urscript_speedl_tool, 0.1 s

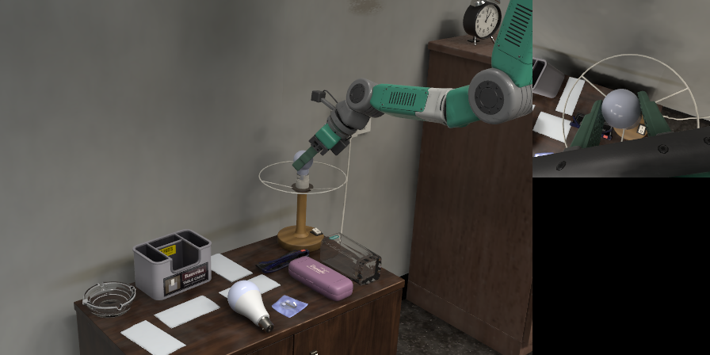R 94 640 1675, -61 75 25, 38 0 92, 45. Base. Camera 1269, 1 38 93, 100 -1 0

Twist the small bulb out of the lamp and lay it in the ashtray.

speedl(in_tool([-0.036, -0.006, 0.022, 0.00, 0.00, 0.00]), a=5)
rq_move(174)
set_base([0.000, 0.000, 0.00])
